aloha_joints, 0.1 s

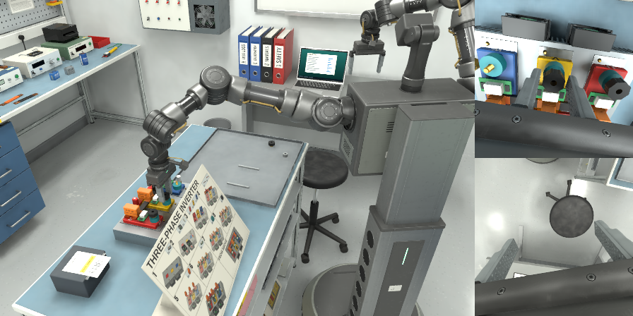R joints 154 -7 -134 95 -28 59 -160, 456 -3 348, 0 0 -100, 0 100 0, 110. L joints -38 112 -114 72 70 24 -173, -5 814 107, 1 -1 -100, -91 42 -1, 37. Torso joints 715. Base. Camera -1037 593 928, 83 -3 -55, -5 -100 -3
[-0.660, 1.947, -1.982, 1.252, 1.230, 0.425, -3.020, 0.34, 2.690, -0.116, -2.340, 1.664, -0.484, 1.025, -2.785, 1.00, 0.715, 0.000, 0.000, 0.000]

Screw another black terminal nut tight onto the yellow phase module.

[-0.628, 1.954, -1.985, 1.262, 1.202, 0.440, -2.889, 0.34, 2.690, -0.115, -2.340, 1.665, -0.484, 1.025, -2.785, 1.00, 0.715, 0.000, 0.000, 0.000]
